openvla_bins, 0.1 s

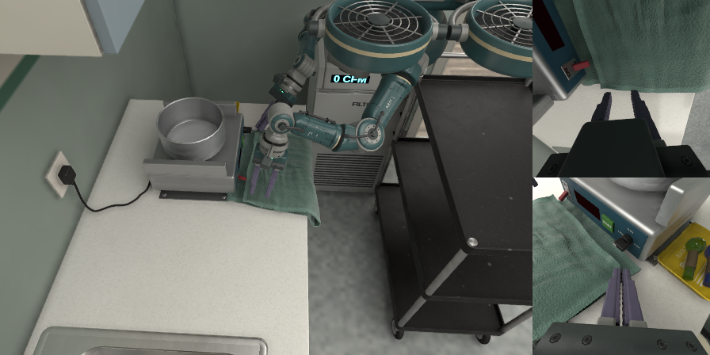R -18 -164 1215, -59 77 23, -62 -62 48, 3. L -16 37 1023, -22 76 61, 97 25 4, 31. Camera 1796, 0 -62 -79

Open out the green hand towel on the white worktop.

128 128 128 128 128 128 18 124 128 129 125 131 125 100
